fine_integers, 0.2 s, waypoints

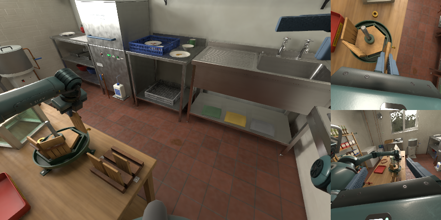R 310 -199 611, 27 96 -7, 96 -27 5, 110. L 612 377 251, 26 42 -87, 85 -53 0, 9. Base. Head -3 39. Camera 115 -5 649, 78 -4 -63, -6 -100 0
30982,-19852,61113,-14505,-11504,-13992,11000,61230,37699,25143,-24640,-13738,-6515,922,0,0,0,-573,6786

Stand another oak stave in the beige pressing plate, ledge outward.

30994,-19858,61110,-14501,-11506,-13989,11000,65556,43261,22943,-24644,-13696,-6624,0,-47,22,-1,-573,6786
